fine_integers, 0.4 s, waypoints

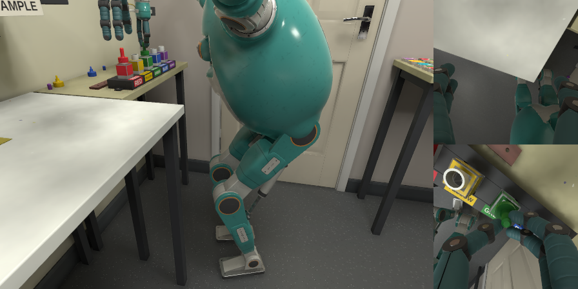R 388 -267 933, 6 -5 -100, 36 -93 7, 4, tips 0 -11 145, 12 12 146, -12 7 145. L 357 240 1015, 0 0 -100, 0 -100 0, 126, tips 0 75 145, 12 -74 147, -12 -74 147. Base. Camera 210 879 1056, -9 -88 -46, -100 10 1
38804,-26696,93308,30251,5719,693,362,0,-1109,14472,1151,1181,14595,-1152,744,14464,35748,24002,101534,31414,26,-2,12610,0,7515,14544,1151,-7405,14655,-1152,-7405,14655,0,0,0

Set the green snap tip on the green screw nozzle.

38799,-26690,93213,30282,5818,583,1238,0,-1576,14493,1151,1691,14642,-1152,1272,14465,35750,23997,101532,31414,26,-4,12610,0,7515,14544,1151,-7405,14655,-1152,-7405,14655,7,9,3
